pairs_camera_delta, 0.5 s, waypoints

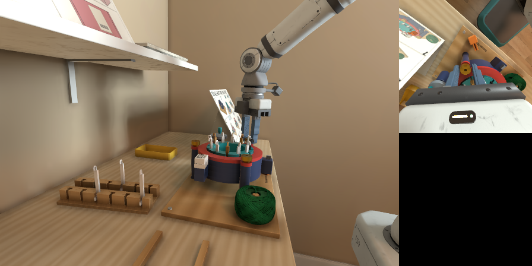R 153 15 651, -3 98 22, 44 21 -87, 31. Base. Camera 1060, 3 -98 -22

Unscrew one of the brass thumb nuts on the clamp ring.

position x=+0 y=+0 z=+0 rotation rx=-2.3 ry=+68.2 rz=+15.2
